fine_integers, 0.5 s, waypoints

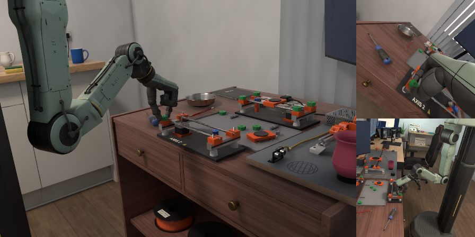R 446 166 88, 3 1 -100, 98 18 3, 11, tips 15 35 148, 21 76 150, 9 54 76, -13 51 68. Base. Camera -92 -809 412, 50 81 -30, 84 -54 -6
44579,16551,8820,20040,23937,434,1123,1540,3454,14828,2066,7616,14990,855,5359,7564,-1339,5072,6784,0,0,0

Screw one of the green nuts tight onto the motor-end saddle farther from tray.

44489,16425,8903,23633,20254,337,0,2612,6264,13904,2496,4984,14018,854,5443,7594,-1339,5140,6714,-5,0,4
